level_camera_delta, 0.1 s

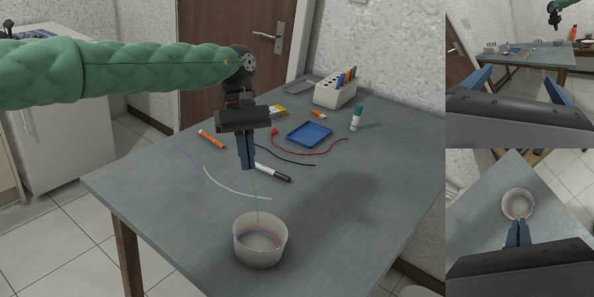R 72 450 638, 16 87 -47, -95 0 -33, 3. L -592 441 1251, 96 7 -28, -29 36 -89, 110. Camera 636, 2 54 84, 100 -4 0

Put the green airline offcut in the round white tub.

R496515494502501500497 L500500500500500500500
